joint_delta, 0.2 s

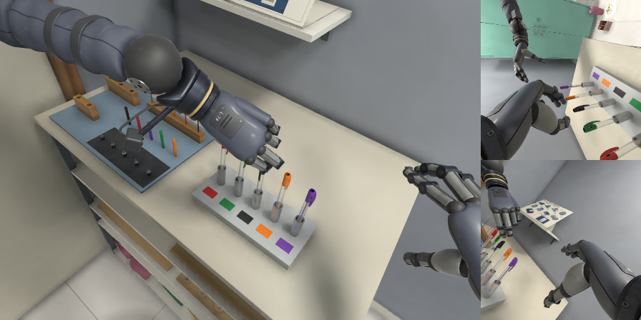R joints 28 78 -49 110 19 15 50, 537 -257 240, 54 49 -68, 50 46 73, 96, tips 15 -12 123, 21 106 124, 4 106 125, -13 107 122, -28 104 102. L joints 72 36 -87 113 49 -40 -27, 527 -17 205, 68 -11 -73, 18 98 3, 27, tips 15 -26 124, 24 -67 125, 7 -69 125, -10 -40 66, -21 -39 59. Torso joints 816. Base. Camera 214 -182 553, 58 38 -72, 61 -79 8

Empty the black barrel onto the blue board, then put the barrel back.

R501500499500499500501500t500500500i500500500m500500500r500500500l500500500 L553479481438690489423499t500501500i500499500m500500501r500500501l500500500 B500500500
